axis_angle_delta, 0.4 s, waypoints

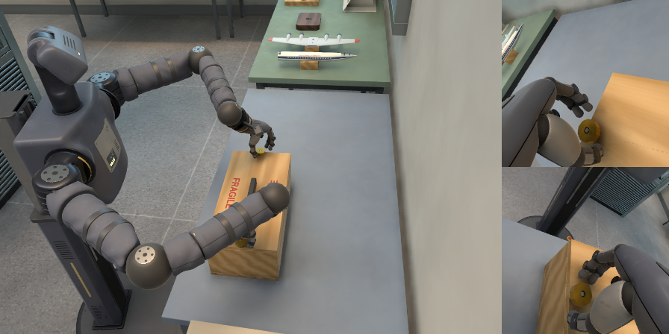R 488 -235 158, 0 0 -100, -84 54 0, 46, tips 15 16 124, 24 77 125, 6 77 125, -10 40 66, -22 39 59. L 559 143 157, 0 0 -100, -73 -68 0, 46, tips 15 -16 124, 24 -77 126, 6 -77 125, -10 -41 66, -22 -39 59. Base. Camera 572 -972 1054, -4 75 -66, 100 -1 -7

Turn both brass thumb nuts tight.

right position: -1.4 -0.3 0.0; rotation: -0.70 -0.51 0.50 0.5; gripper: 4.6; thumb: 0.0 -0.1 0.0; index: 0.0 -0.1 0.0; ring: 0.0 0.0 0.0; little: 0.0 0.0 0.0
left position: -0.5 1.2 0.0; rotation: -0.03 0.28 0.96 0.7; gripper: 4.6; thumb: 0.0 0.0 0.0; middle: 0.0 0.0 0.0; ring: 0.0 0.0 -0.1; little: 0.0 0.0 0.0
base: 0.0 0.0 0.0
